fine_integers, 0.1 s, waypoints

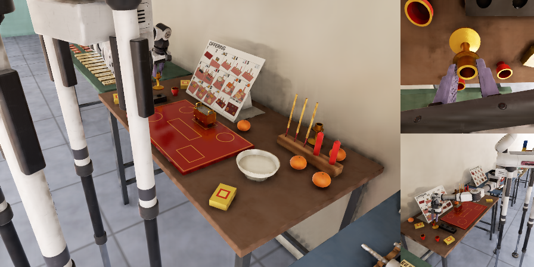R 753 416 121, 2 26 -97, -100 9 0, 29. Base. Camera -311 -653 631, 69 52 -50, 60 -80 1
75335,41591,12117,-19829,21666,2616,2855,0,0,0

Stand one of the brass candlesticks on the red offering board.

72677,31365,13616,-19724,21710,2618,0,49,12,-3
